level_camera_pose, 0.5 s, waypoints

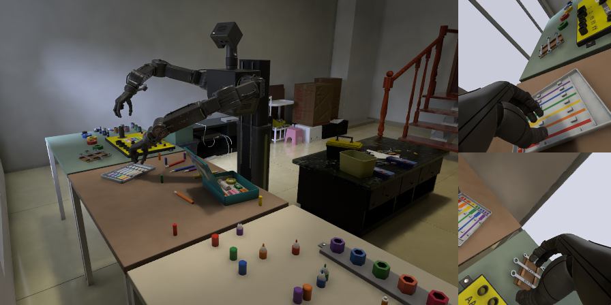R -530 300 1535, 0 100 0, -69 0 -73, 44, tips 13 11 104, 20 67 105, 5 68 105, -9 34 55, -18 33 50. L -393 452 1258, -15 99 3, 96 15 -25, 14, tips 13 -26 104, 20 -52 105, 5 -52 105, -8 -34 55, -18 -33 50. Base. Camera 517, 0 31 95, 100 0 0
R368575634500600500431500427044t500500500i500500500m500500500r500500500l500500500 L402613565485599503596515475014t500500500i500500500m500500500r500500500l500500500 B500500500

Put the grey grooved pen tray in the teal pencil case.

R367575634500600500431500427044t499500500m500499500 L402612576502600499593499536014r500501499l499500499
